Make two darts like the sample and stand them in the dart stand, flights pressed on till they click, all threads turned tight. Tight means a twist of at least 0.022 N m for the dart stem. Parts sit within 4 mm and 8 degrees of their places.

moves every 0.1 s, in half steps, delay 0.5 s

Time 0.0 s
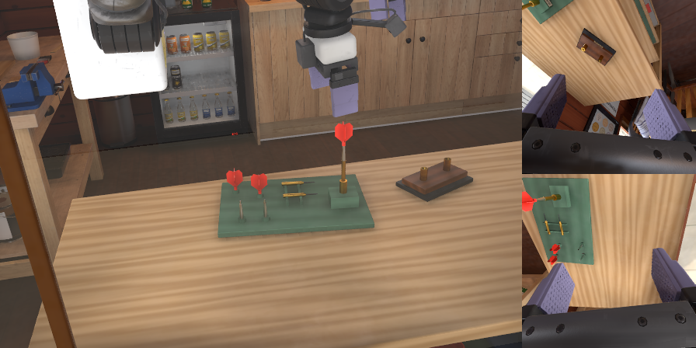C528 R524576455509599514522511403094e463488408 L572574578506594466559524577094e505551640

hold
B500502497
B500506489
B500512478
B500519466
B499526455
B498532446
B497538438
B495542430
B491545424
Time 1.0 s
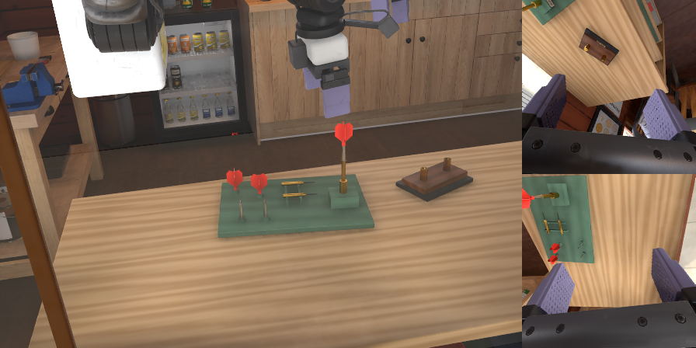C528 R520576454510599513518511402094e459488409 L573574575504594466562524574094e508551639

B488547421
B486548418
B483548417
B480546418
B478543421
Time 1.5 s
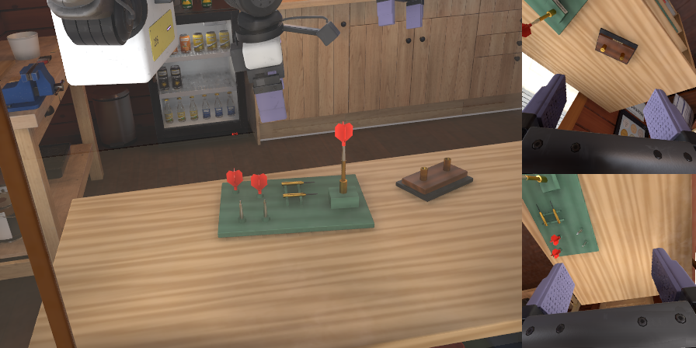C528 R497576454512599511496512401094e430488422 L575574560497594466577524559094e524551637

B477539425
B477535430
B478530437
B480524446
B483519456
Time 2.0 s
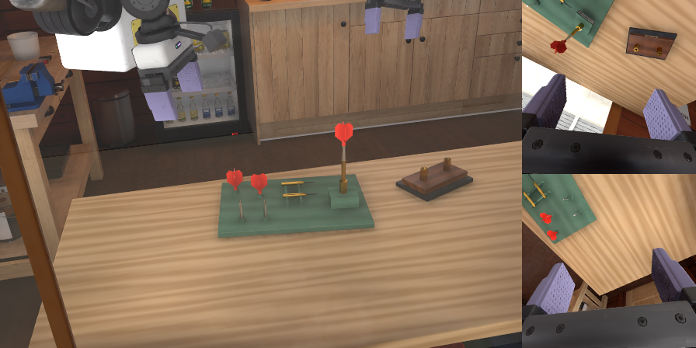C528 R455576462515599506465512407094e378488457 L563574538486594469592524532094e541551626

B487514466
B491509478
B495504489
hold
hold
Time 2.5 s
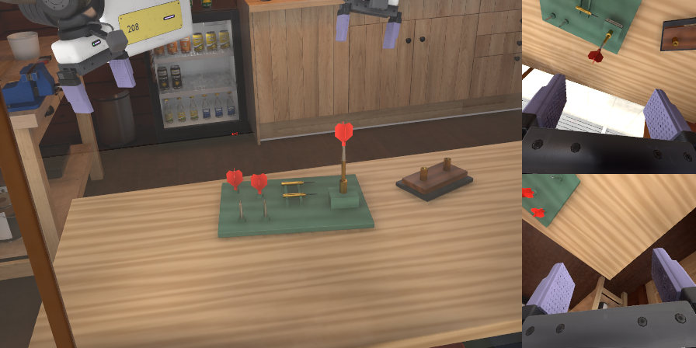C528 R424576475516599503445511417094e348488486 L546574525480594473596524511094e544551616

hold
hold
hold
hold
R497500497501498498500
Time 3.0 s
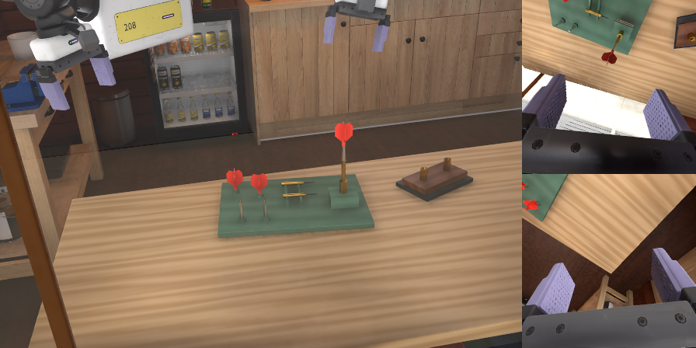C528 R418576478516599502442511419094e343488492 L542574523479594473597524507094e544551614

R493502491499496497500
R490506488500494496500
R487508484500492494500
R482512480499488491500
R479516477499484491500e455548494
R479522477500480489500e452558492
R481528478498478489500e452566490
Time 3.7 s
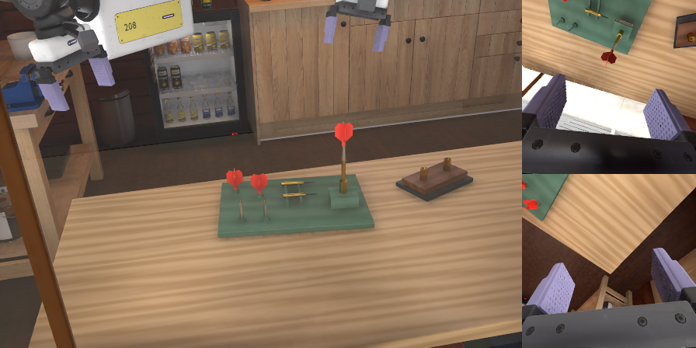C528 R417577476517598502444512418094e340490492 L542574523479594473597524507094e544551614

R484536481499474487500e455574489
R489544483499470487500e461584485
R497552486497464486500e468594482
R509558493496458483500e478600479
R521564501496454483500e490604475
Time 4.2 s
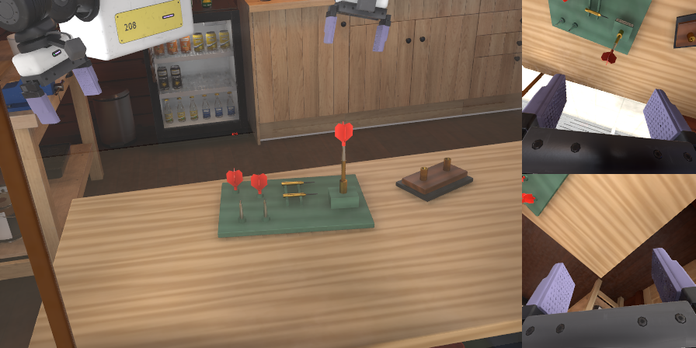C528 R412581471525597505457516411094e329503490 L542574523479594473597524507094e544551614

R533568508496448483500e502606471
R546570513494442483500e519604467
R560568523490438481500e538602463
R572566529487434482500e551600462
R581560535486428482500e569590460
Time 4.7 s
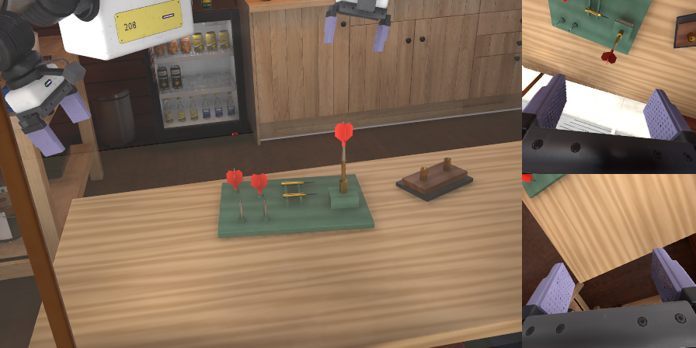C528 R412594468536593513489518402094e322528485 L542574523479594473597524507094e544551614

R590552540483424483500e582572458
R593544544479422483500e595560459
R594536546476420484500e604548462
R592530545475418486500e610530465
R588522544473418488500e615514469
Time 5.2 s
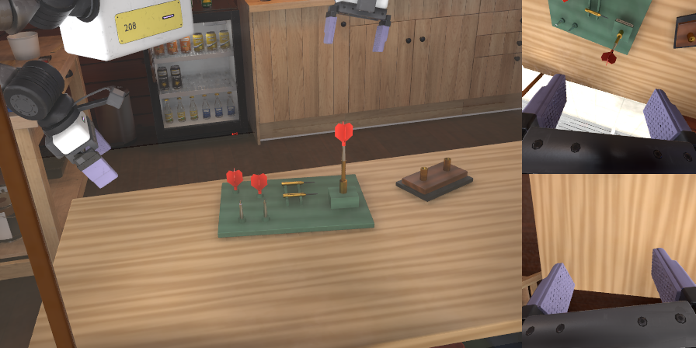C528 R426611473539588527545508411094e333554476 L542574523479594473597524507094e544551614

R583516540470420489500e612500474
R574510537469422491500e612488480
R567506527471426493500e604478486
R561502521469430497500e600470491
R553498514468436499500e591464496
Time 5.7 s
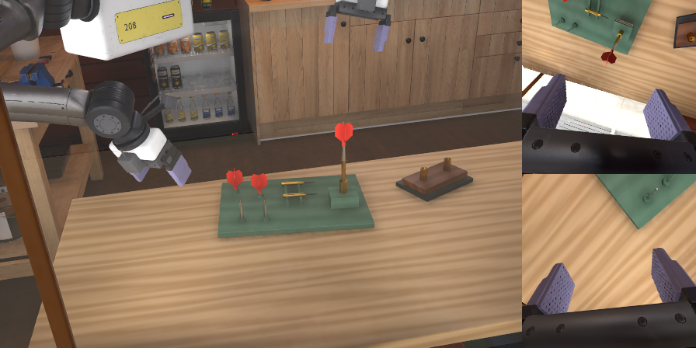C528 R450622485528590534592485464094e360565466 L542574523479594473597524507094e544551614

R546494509470440499500e585456500
R540492502471446502500e571460504
R534492500475452503500e562464506
R529492498478460502500e551464506
R521492495481468504500e547464507
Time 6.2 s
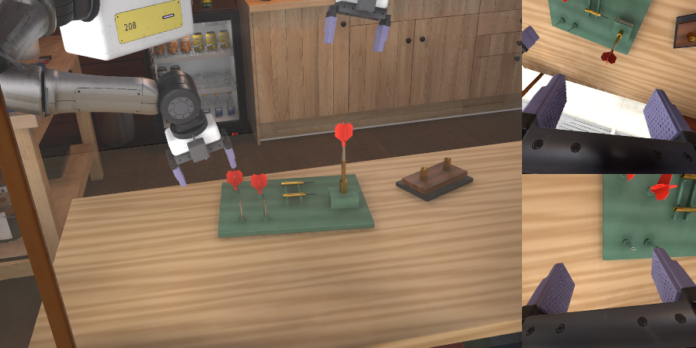C528 R469624492514596522591479534094e387559463 L542574523479594473597524507094e544551614

R517490496484474503500e533472508
R512490496489482502500e524478505
R508494497493490502500e516486504
hold
hold
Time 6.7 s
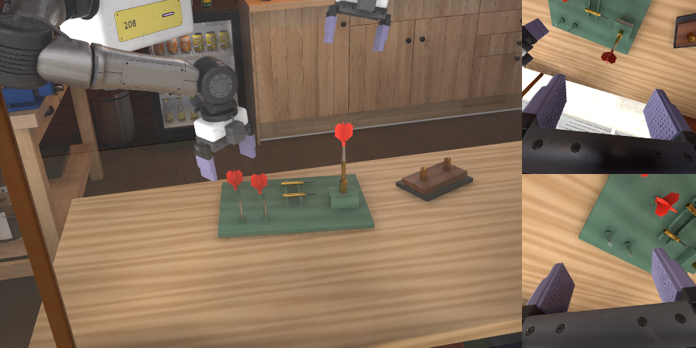C528 R477622493507600506569491571094e401551464 L542574523479594473597524507094e544551614

R503500499500500500500
hold
R500502500500500500460 L500502500500500500460
R500512500502496501460 L496508500503494499460
R499526502501490503460 L489520500503486497460
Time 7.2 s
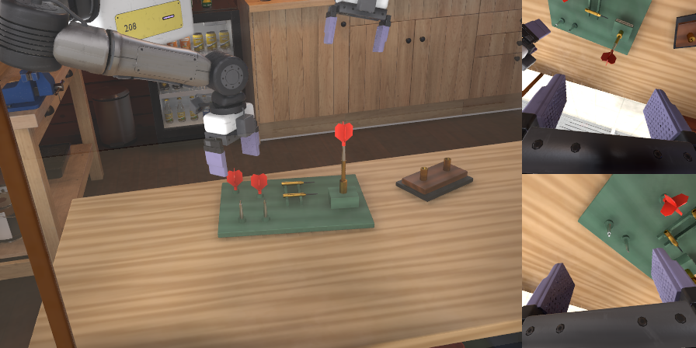C528 R480620492504600497558500581094e407546465 L542574523479594473597524507094e544551614

R499548502502484505460 L478542502506472496500
R499562502502478505460 L471562504508458495500
R499558502502480505460 L463578503512448492500
R501540503503486503460 L458584503511442489460
R503520499502492501466 L458586503507440488460
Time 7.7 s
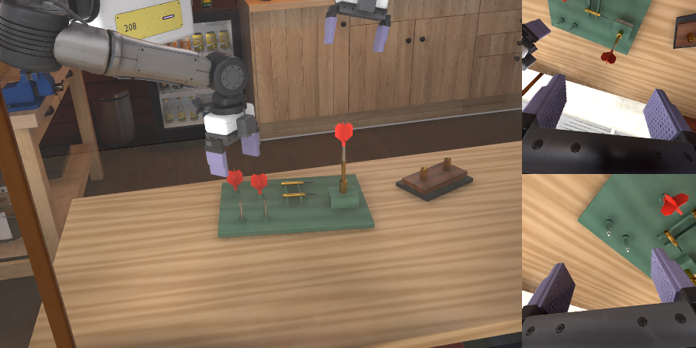C528 R480621492504600498557500582088e407546465 L542575523479594474597524509094e544551614

L458586503504440489460
L458586503502440488460
L456586503499438487465
L457584505497438486500
L457584505495440485500
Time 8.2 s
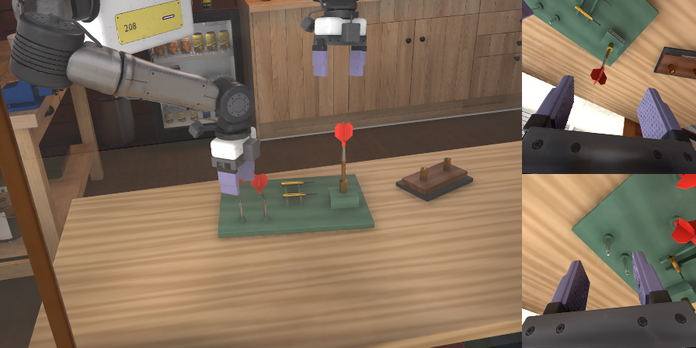C528 R480635492500600500544500590054e411554467 L533593524498597477585514551068e543559615

L458584503493440485500
L456584503489442485500
L462574505488448487500
L468562505489458489500
R500500500 L478544502491468490500
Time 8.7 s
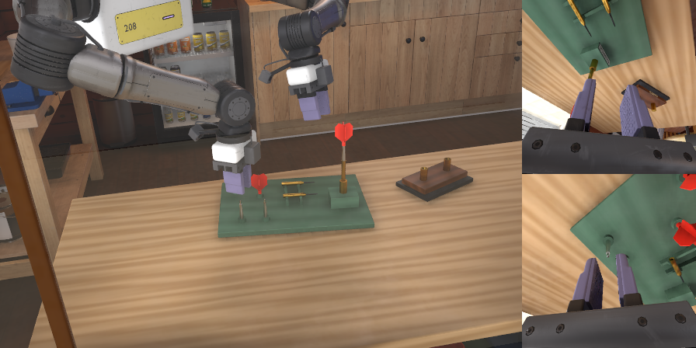C528 R480635492500600500543500590020e411554467 L522615525521596482547506588023e538571610

L485530501494478493500
L491516501
hold
L500500500500500500500
hold
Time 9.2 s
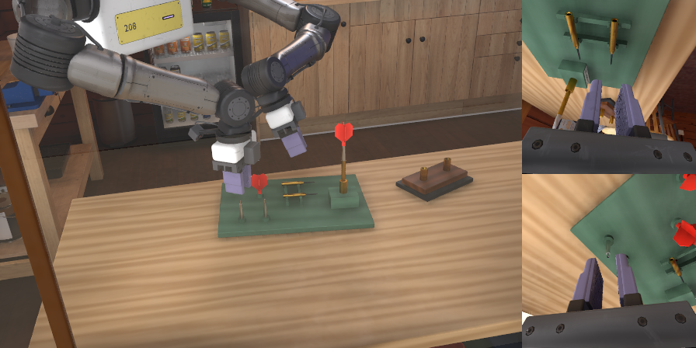C528 R480635492500600500543500590020e411554467 L513633526538591487508511599020e531583605

hold
hold
R500508500 L501506498
R501520498 L501516496
R501538498 L502532494500498500500
R501548498498500499500 L503542493
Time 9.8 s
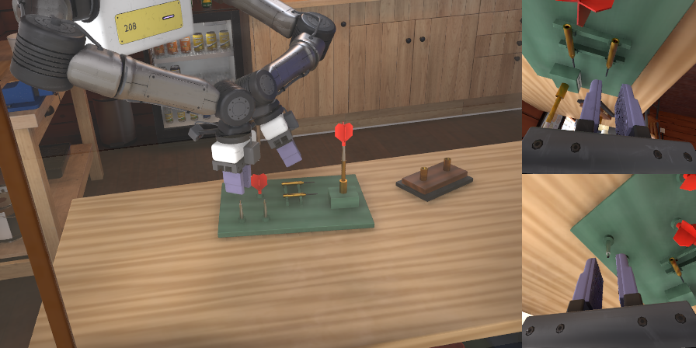C528 R480635492500600500543500590020e411554467 L510637526542590488499514599020e529587603

R501552498 L501546492
R500548500500500500487 L500540494500500500480
R501536498 L500528496
R500522500 L501518498
R502510501 L500508500
hold
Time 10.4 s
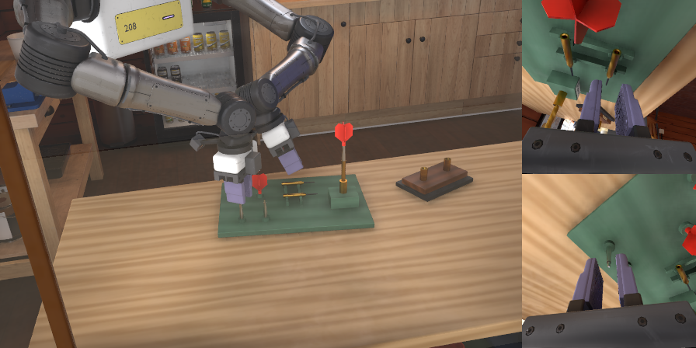C528 R480642492500600500543500590020e412558468 L511643524542590488498514599020e527589603

hold
L500502500
hold
hold
R500488500 L500492500
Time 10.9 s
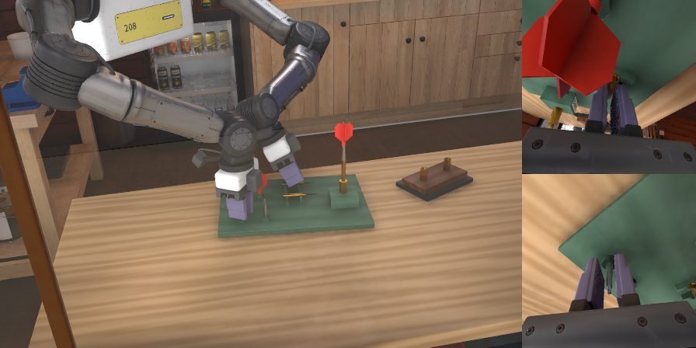C528 R481650492500600500543500590008e413563469 L511650524542590488498514599007e524592602

R502476505501496498500 L501482503497498501500
R516466519502486494500 L506472507486490510500
R529460537504476491500e516474502 L513472511473482520500
R545450556506464485500e522474504 L516472519463476531500e532506574
R552440565505456481500e525476507 L517468522456472537500
R557438571504454478500e525476507 L517466522456470543500
R556438573502454477500 L516468521459472546500
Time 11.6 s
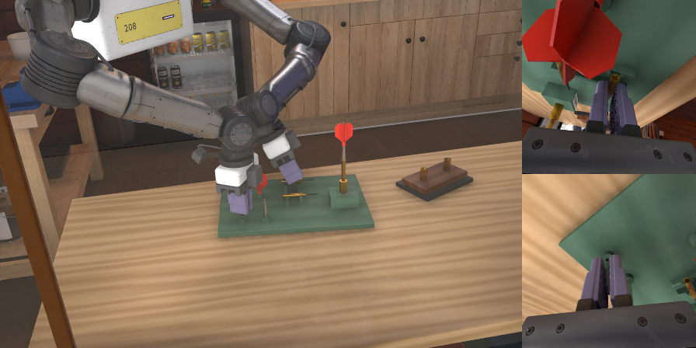C528 R482646493502600500539499592007e413561468 L511646524540590486495518598007e526591604

R557438571500452477500 L516466521462474550500
R557434571501452475500 L516466521463474552500
R557436571499454474500 L517466522466474556500e502510580
R555438570497456475500 L516466521472476556500
R550446560496462477500 L516468519479480550500
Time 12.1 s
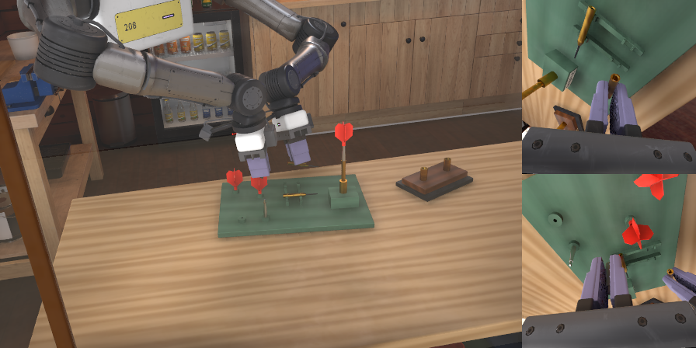C528 R493633508516599507506492599007e418555470 L515639529519591463465542584007e532594621

R541456550497468480500 L513474516484484543500
R528468534497478486500 L507482511489490530500
R517478522497486490500 L506488507493494519500
R507490509 L503494503496496509500
hold
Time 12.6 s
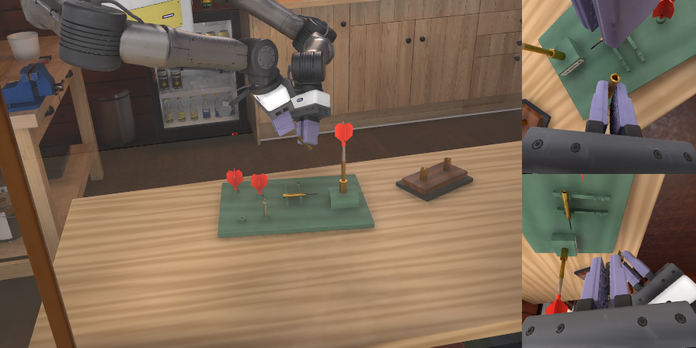C528 R509615527534593516461498592007e429549475 L520629535487577437426535557007e533598645

hold
hold
hold
R503506499
R506510500
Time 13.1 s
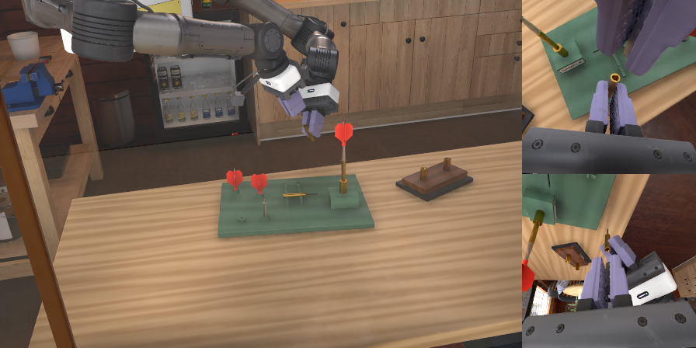C528 R513610533539590519451503587007e432547477 L521626536479570431418525551007e533599650

R510518502
R512524502
R511526504
R511524504
R509518504
R506510502502506501500
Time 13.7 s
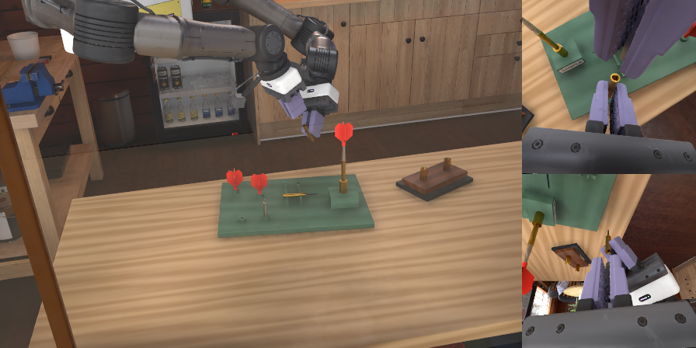C528 R514612533539590519451503587007e433549477 L521626536479570432418525551007e533599650

R502504501516540508500
R502502501535578515500
R502502501543600521500
R500502500545604521500e496526500
R500502500543604521500
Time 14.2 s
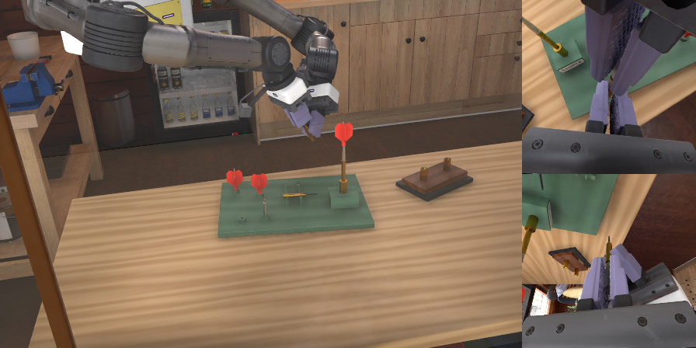C528 R517617534539590519452502588007e435552479 L521627536479570432418525551007e533599650

R500502500543604521500
R502502501545604521500
R502502501545604521500
R502502501543604521500
R502502501543604521500
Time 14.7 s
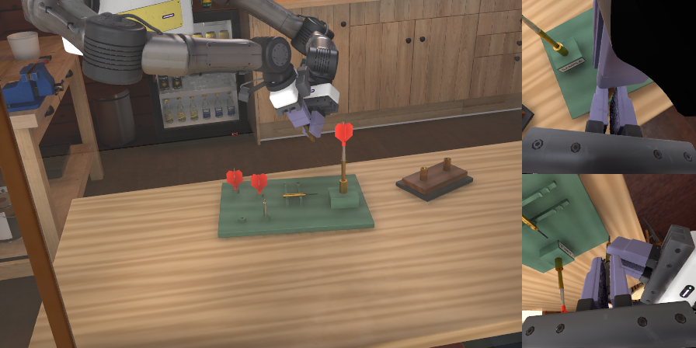C528 R517617534539590519523471593007e434557479 L521627537479570432418525551007e533599650

R502502501544604519500e494530504
R500502500544604519500
R500502500546604520500
R502502501545602521500
R502502501545602521500
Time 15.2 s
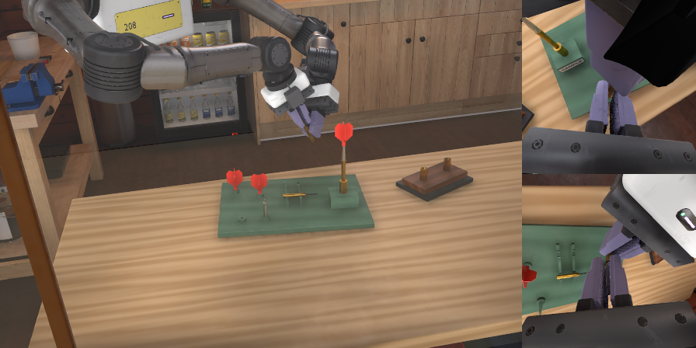C528 R517617534538591518591459511007e432567479 L521627536479570432418525551007e533599650

R502502501543604521500
R502502501543604521500
R502502501543604521500e496530511
R502502501545604521500
R502502501543604521500
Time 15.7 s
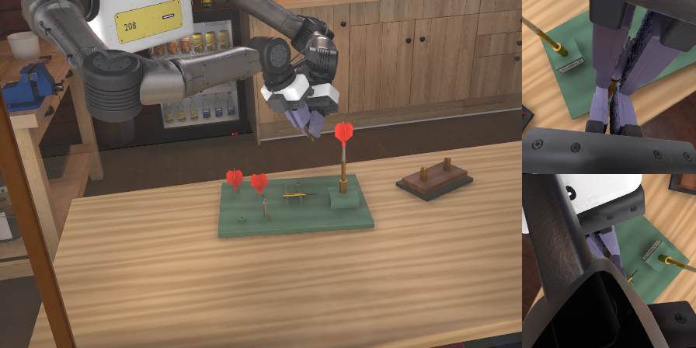C528 R517617534539590519569485429007e430573480 L521627536480570432418525551007e533599650

R500502500543604521500
R502502501544604519500
R502502501546602520500
R502502501545602521500
R502502501543604521500
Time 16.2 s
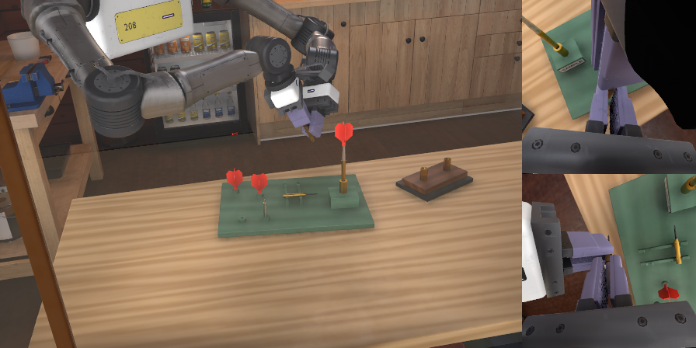C528 R517617533538590518474530408007e429584484 L521627536479570432418525551007e533599650

R502502501543604521500
R501500503543604521500
R502500501542596520500
R502502501527562512500
R502502501511526504500e499506504
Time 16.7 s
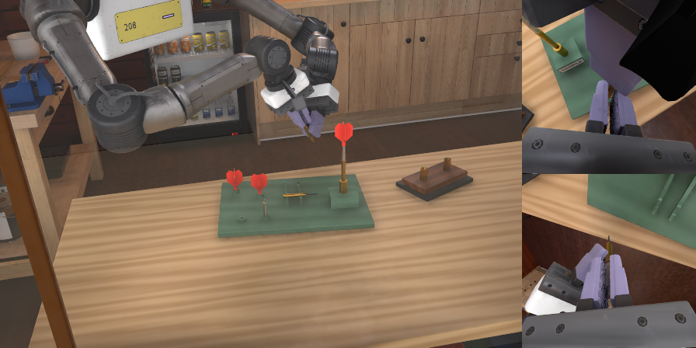C528 R517617533539590519414543472007e428592488 L521627536479570432418525551007e533599650

hold
hold
R502500501500498500506
hold
hold
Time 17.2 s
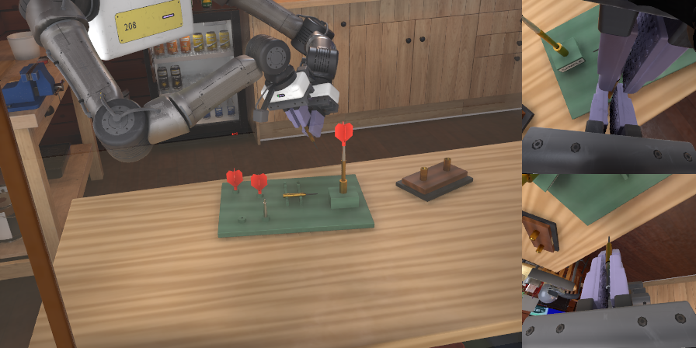C528 R517617534539590519417525549007e427601495 L521627537479570432418525551007e533599650

hold
hold
hold
R500500500497492497500
R499500502480456490500
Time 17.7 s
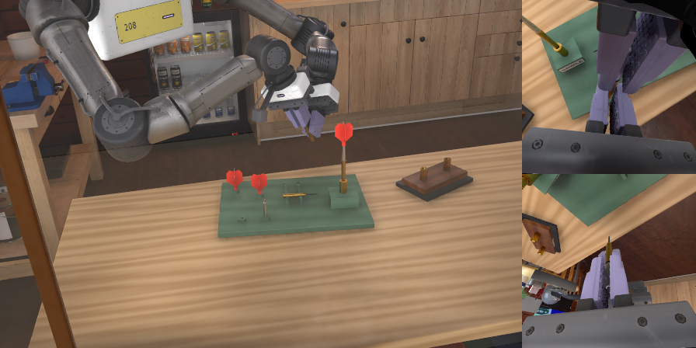C528 R517617533538590518417525550007e427600495 L521627536479570432417525551007e533599650

R498500499464414482500
R501498498455392479500
R500500500453388478500
R500500500451388477500
R500500500451388477500
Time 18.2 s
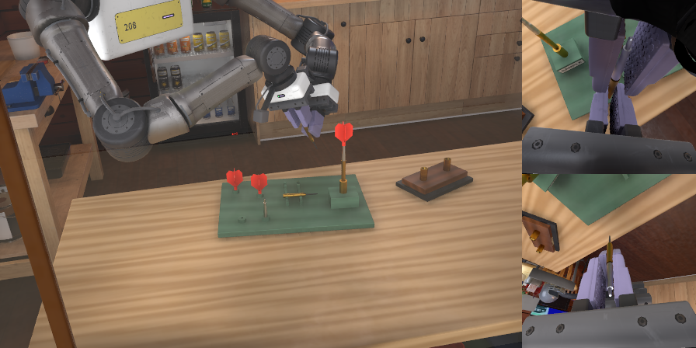C528 R517618534539590518412530538013e427599494 L521626536479570432418525551007e533599650

R500500500453388478500
R500500500453388478500
R498500499453388476500
R498498499453388476500
R500500500451388477500
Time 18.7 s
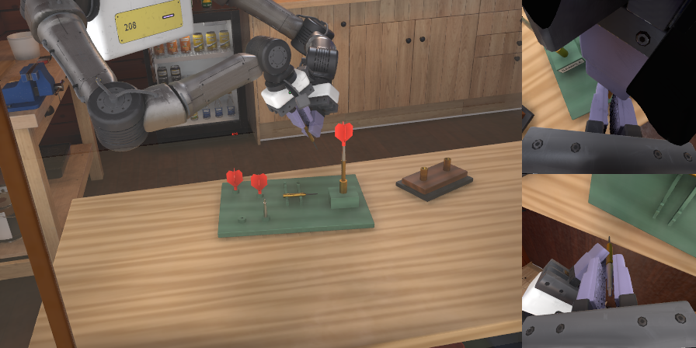C528 R517617534539590518434541437013e428588486 L521626536479570432418525551007e533599650

R502500501451388477500
R500500500453388478500
R498500499453388478500
R500498500451388477500e508458490
R502498501451388477500
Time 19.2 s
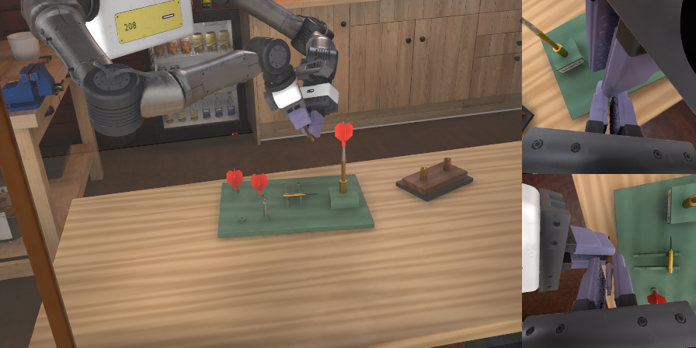C528 R517617534539590519519512403013e429581483 L521627536479570432418525551007e533599650

R500500500453388478500
R500502500453386478500
R500500500453388478500
R500498500451388477500
R500498500451388477500
